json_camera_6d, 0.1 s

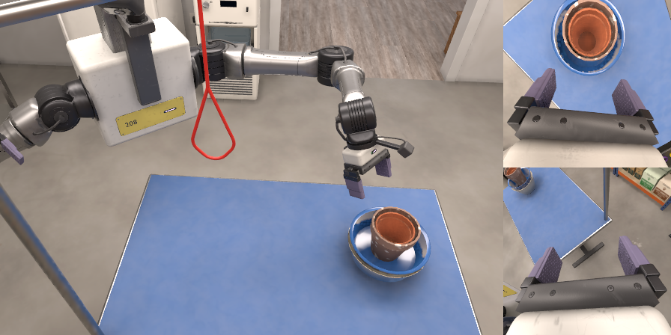R -520 11 808, 70 71 11, -56 63 -53, 94. L 285 34 956, 29 86 41, -75 47 -46, 94. Base. Camera 924, 0 -70 -72
{"right": {"position": [-0.520, 0.011, 0.808], "rotation": [0.444, -0.313, -0.840, -0.561, 0.633, -0.533], "gripper": 0.094}, "left": {"position": [0.285, 0.034, 0.956], "rotation": [0.590, 0.179, -0.787, -0.753, 0.474, -0.457], "gripper": 0.094}, "base": [0.000, 0.000, 0.000]}

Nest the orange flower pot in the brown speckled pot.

{"done": true}
